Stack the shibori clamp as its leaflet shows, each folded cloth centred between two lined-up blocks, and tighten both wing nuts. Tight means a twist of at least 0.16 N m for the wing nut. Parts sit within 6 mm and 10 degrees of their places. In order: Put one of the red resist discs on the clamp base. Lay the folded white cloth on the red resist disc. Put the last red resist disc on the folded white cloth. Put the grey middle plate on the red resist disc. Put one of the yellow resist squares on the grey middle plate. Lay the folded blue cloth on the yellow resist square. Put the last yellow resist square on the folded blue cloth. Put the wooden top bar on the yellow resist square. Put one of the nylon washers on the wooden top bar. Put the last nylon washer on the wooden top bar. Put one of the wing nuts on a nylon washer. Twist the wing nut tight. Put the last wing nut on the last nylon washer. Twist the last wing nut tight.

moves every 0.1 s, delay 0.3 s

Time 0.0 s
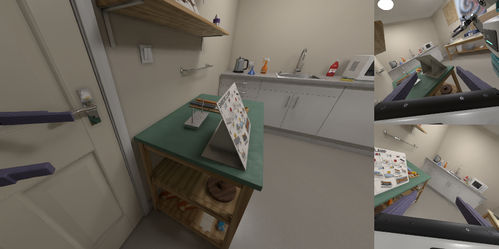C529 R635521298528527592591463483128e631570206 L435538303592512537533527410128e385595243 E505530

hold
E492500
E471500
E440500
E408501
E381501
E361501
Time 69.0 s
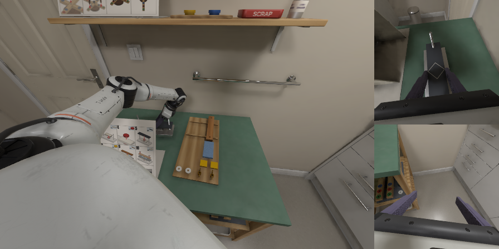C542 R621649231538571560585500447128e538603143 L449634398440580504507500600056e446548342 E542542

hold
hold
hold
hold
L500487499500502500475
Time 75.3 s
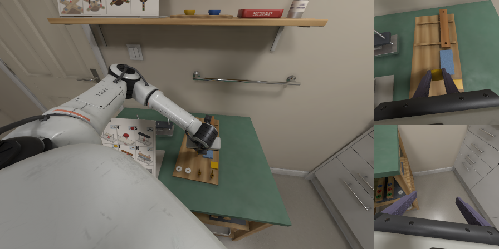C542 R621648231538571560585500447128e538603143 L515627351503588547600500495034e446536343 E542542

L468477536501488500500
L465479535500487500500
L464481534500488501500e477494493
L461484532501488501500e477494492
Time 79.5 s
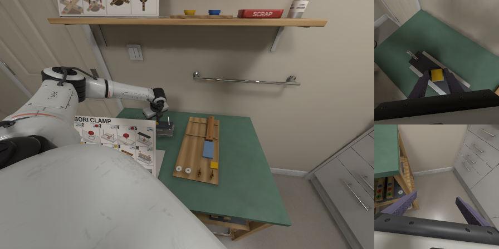C542 R621649231538571560585500447128e538603143 L446629399469588535575500566049e413538333 E542542

L530467500503511502500
L539476499503512502500e514490507
L547486496503512502500
L552493493504513502500
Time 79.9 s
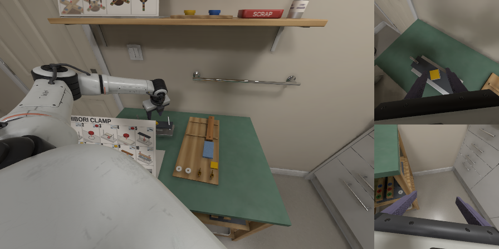C542 R621649231538571560585500447128e538603143 L453614400471587541582500558073e412536332 E542542

L553502488504514502500
L553507486504514502500
L551510483504513501500
L550513480504513501500e532501509
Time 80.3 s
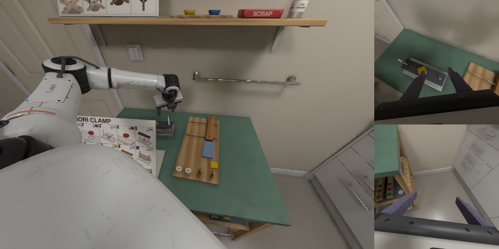C542 R621648231538571560585500447128e538603143 L474609397478583551591500540073e423533337 E542542

L548515477504514501500e532502508
Re499500501 L546517474505514500500e530505506
L543519472504514500500
L541519470504514500500
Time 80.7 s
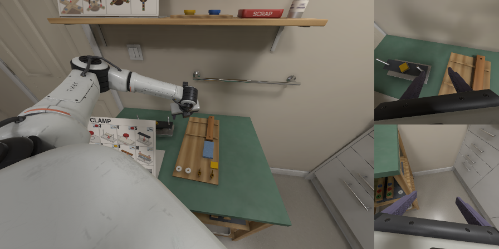C542 R621649231538571560585500447128e538602143 L496614389487579560598501521073e437534342 E542542

L540519468504514499500
L537521466504514499500e531512500
L533521466504513500500
L528521468504511500500
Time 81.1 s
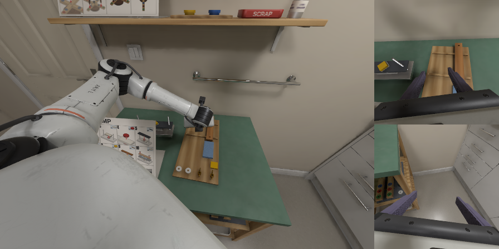C542 R621649231538571560585500447128e538603143 L515622376500575566600500500073e450539343 E542542

L518518476502507499500
L510514486501504499500
L504508494
hold
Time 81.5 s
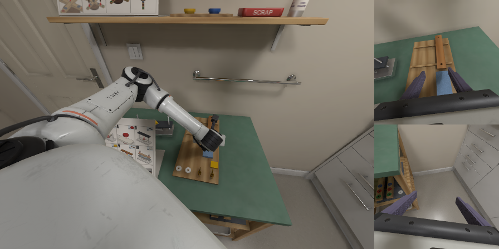C542 R621648231538571560585500447128e538603143 L529630362512571570598501482073e463544342 E542542

L500500500
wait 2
L500508500500500500496
L500516500
L500519500e507508497
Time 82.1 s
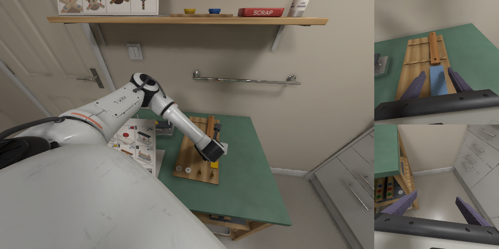C542 R621648231538571560585500447128e538603143 L530633360514570570598500480073e464546341 E542542

L500518500
L500514499
L499510500
L500504500
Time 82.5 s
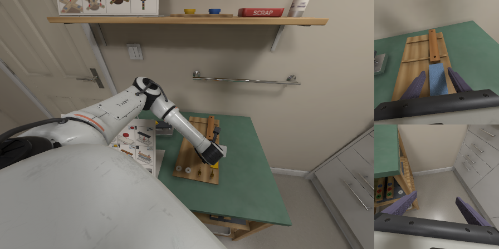C542 R621648231538571560585500447128e538603143 L531640360514570570598500480069e466550340 E542542

hold
hold
L500500500500500500476
hold
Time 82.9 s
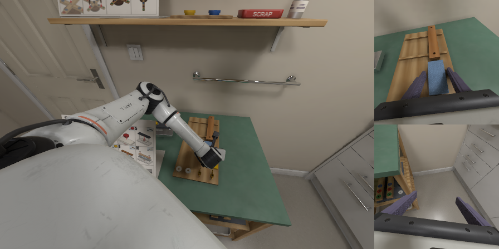C542 R621649231538571560585500447128e538603143 L530644360514570570598500480069e467552340 E542542

hold
hold
hold
hold
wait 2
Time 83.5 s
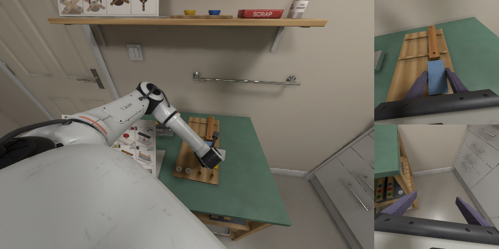C542 R621649231538571560585500447128e538603143 L530644360514570570598500480055e467552340 E542542

L495489500500499500500
L489478499500496500500
L480473499500490500500
L473474499500485500500
L469476501500482501500e492488503
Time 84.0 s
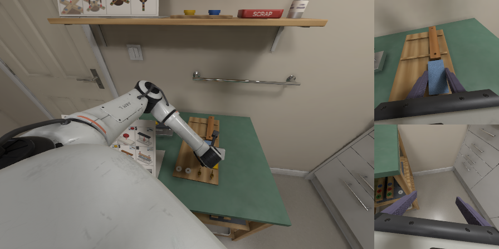C542 R621649231538571560585500447128e538603143 L528639359513570570598500482054e464550341 E542542

L466479502500481501500
L466480503500481500500
L464481505500481501500
L465482507500482501500
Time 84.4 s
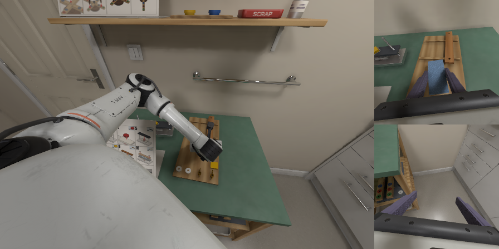C542 R621649231538571560585500447128e538603143 L515628359495571571600500507054e459545342 E542542

L465483508501482500500
L464483509501481500500
L464484511500481501500e484491500
L465485513500482501500
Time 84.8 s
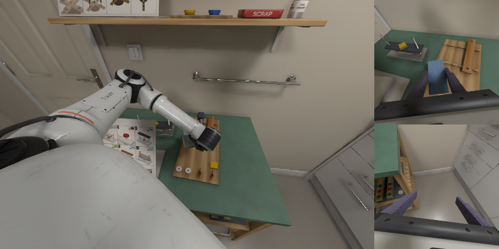C542 R621649231538571560585500447128e538603143 L499620362476571567594499534054e452543343 E542542

L465486514500482501500
L465487516500482500500
L466487518501482500500
L467488518501482500500
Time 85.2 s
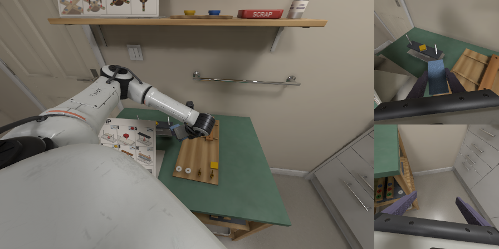C542 R621649231538571560585500447128e538603143 L484614367458571557581500559054e443540342 E542542

L468490520500482501500
L468492522500482501500
L469493523500482500500
L469495525501482500500e496497500
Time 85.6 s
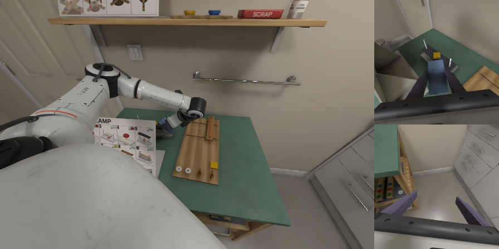C542 R621649231538571560585500447128e538603143 L469609376444570543561500579054e436538341 E542542

L470498527501482500500e501498500
L473504528501483500500e507502502
L475510527500483500500
L481518524501484500500
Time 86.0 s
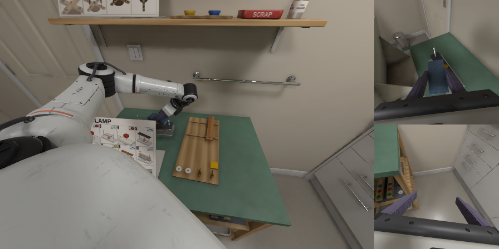C542 R621649231538571560585500447128e538603143 L455607387434570525536500593054e434537341 E542542

L487523518501486500500
L493523511501491501500
L498520505501496500500
L500512502
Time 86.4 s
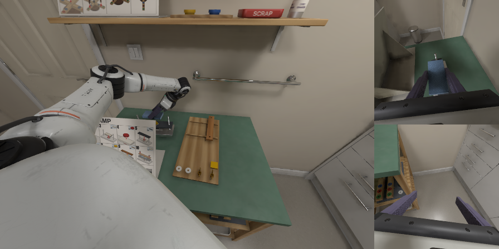C542 R621648231538571560585500447128e538603143 L446613397429570507511501599054e442542342 E542542

L500504501500500500500
hold
hold
hold
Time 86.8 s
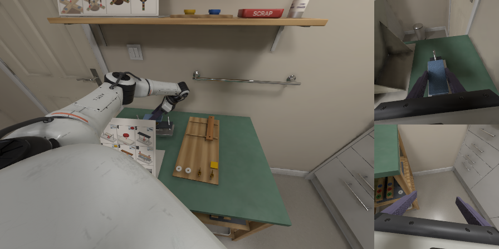C542 R621648231538571560585500447128e538603143 L445619398429570505507500600054e446545342 E542542

hold
L501507499
L501513499
L501514500
L500512500
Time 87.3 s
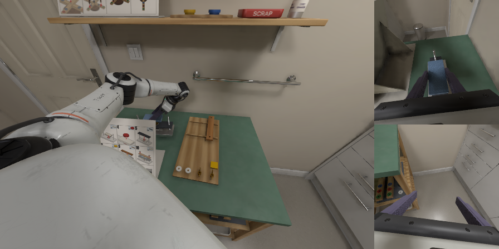C542 R621648231538571560585500447128e538603143 L445619398429570505507500600054e447546342 E542542

L500510500
L500507500
hold
hold
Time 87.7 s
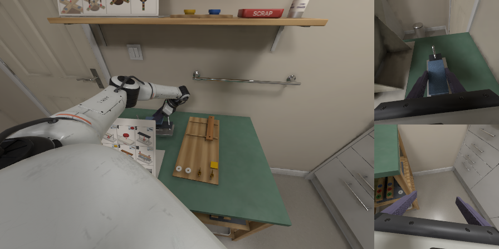C542 R621648231538571560585500447128e538603143 L445625398429570505507500600054e449549342 E542542

L500500500
hold
L500500500500500500515
L500500500
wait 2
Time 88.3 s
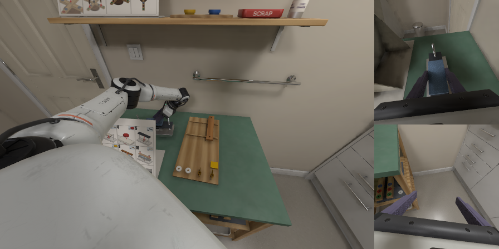C542 R621648231538571560585500447128e538603143 L446626398429570505507500600054e449549342 E542542

hold
hold
L502489498500501500500
L505477495500503500484
L511473488500508499500
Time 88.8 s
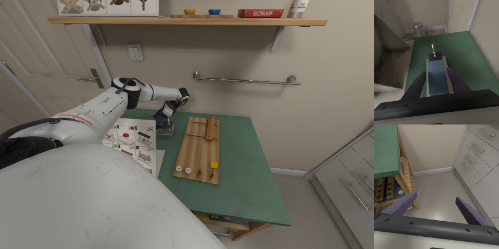C542 R621648231538571560585500447128e538603143 L446626398429570505507500600069e449549342 E542542

L517476482500513499500
L522481476499517499500
L527487473499518499500
L530492472499517499500
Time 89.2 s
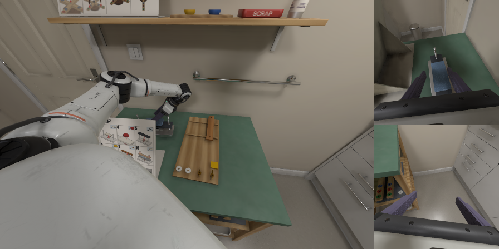C542 R621648231538571560585500447128e538603143 L451616393431571514520499598054e440542342 E542542

L531496472498517499500e499494500
L532499472498518499500e504495501
L533502473498518498500
L533504474498518499500
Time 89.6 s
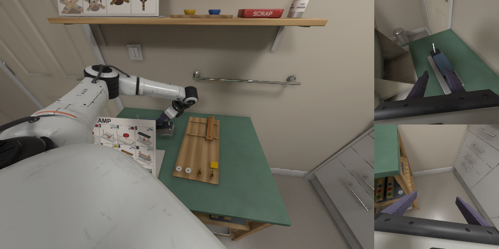C542 R621648231538571560585500447128e538603143 L463612381439572532546500589053e436539341 E542542

L533505474499518499500
L533506475499518499500
L534507476498517499500
L534508476498518499500e520500502
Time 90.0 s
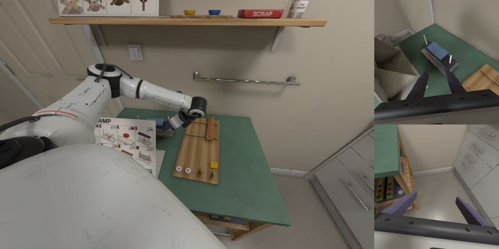C542 R621649231538571560585500447128e538603143 L478613369451574547569500572053e440539342 E542542

L535508476498518499500
L535509477498518499500
L534510478498518499500
L534511479498518499500
